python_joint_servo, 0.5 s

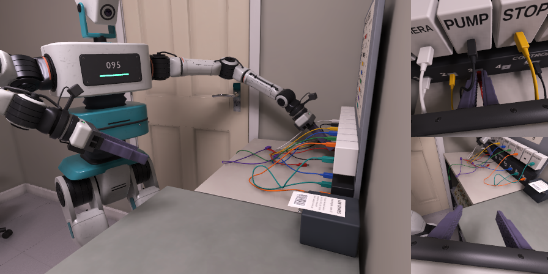R joints 125 58 -147 125 -10 17 -91, 399 -82 967, 18 82 -54, 98 -21 0, 80. L joints 85 71 -112 66 76 -23 32, 606 640 852, 66 24 -71, 34 -94 0, 11. Torso joints 354. Base. Camera 1013 -391 1193, -71 65 -27, 68 73 -4
right.servo_j([2.178, 1.020, -2.566, 2.183, -0.177, 0.297, -1.583])
right.gripper.move(0.080)
left.servo_j([1.477, 1.236, -1.947, 1.152, 1.326, -0.407, 0.552])
left.gripper.move(0.011)
torso.move(0.354)
base.move(0.000, 0.000, 0.000)

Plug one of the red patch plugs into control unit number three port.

right.servo_j([2.177, 1.019, -2.565, 2.182, -0.177, 0.298, -1.583])
left.servo_j([1.471, 1.235, -1.943, 1.153, 1.301, -0.396, 0.574])
left.gripper.move(0.000)
